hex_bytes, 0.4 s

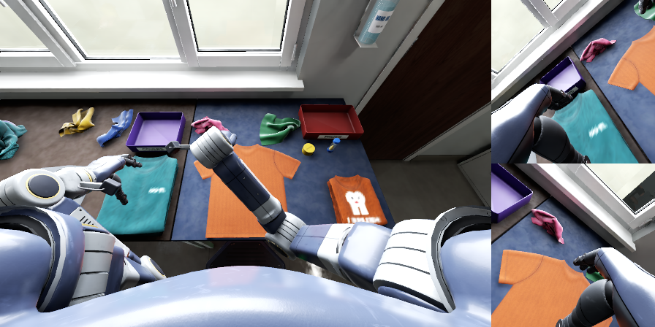R -83 506 321, 0 100 0, 0 0 100, 96, tips 15 -12 123, 21 106 124, 4 106 125, -13 107 122, -28 104 102. L -339 479 211, 0 100 0, 0 0 -100, 96, tips 15 12 123, 21 -106 124, 4 -106 125, -13 -107 122, -28 -104 102. Base. Head 0 60. Camera 741, 0 87 50, 100 0 0

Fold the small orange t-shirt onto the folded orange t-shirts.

7FA80097B800800800000800800800800800800800800800800800800800800800806800977800800800000800800800800800800800800800800800800800800800800800800800800
